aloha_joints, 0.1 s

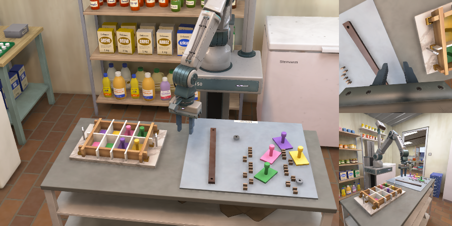R joints -10 40 -26 101 23 44 -11, 572 -82 126, -1 -1 -100, -29 -96 1, 36. Torso joints 423. Base. Camera 1835 69 1009, -83 -14 -54, -14 99 -3
[-0.181, 0.701, -0.459, 1.769, 0.409, 0.775, -0.190, 0.33, 0.423, 0.000, 0.000, 0.000]

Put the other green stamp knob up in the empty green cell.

[-0.314, 0.735, -0.485, 1.712, 0.447, 0.816, 0.010, 0.33, 0.423, 0.000, 0.000, 0.000]
